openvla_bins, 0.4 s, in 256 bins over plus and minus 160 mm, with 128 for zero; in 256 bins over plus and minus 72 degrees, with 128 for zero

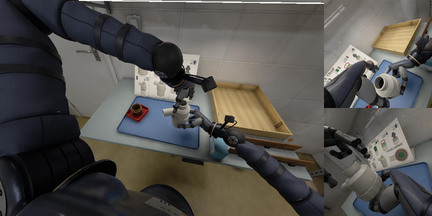R 86 52 513, -97 13 20, 4 -74 67, 61, tips 14 8 125, 23 83 125, 6 84 125, -10 42 56, -22 42 50. L 82 -21 433, -3 69 73, -64 55 -54, 88, tips 15 5 124, 24 -99 126, 6 -98 125, -10 -41 66, -21 -39 59. Camera 535, 0 -68 -74

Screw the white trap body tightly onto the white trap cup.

128 128 128 128 128 128 122 129 128 129 128 128 128 128 128 128 128 128 128 128 128 128 128 128 128 130 70 66 235 128 128 128 128 128 128 128 128 128 128 128 128 128 128 128
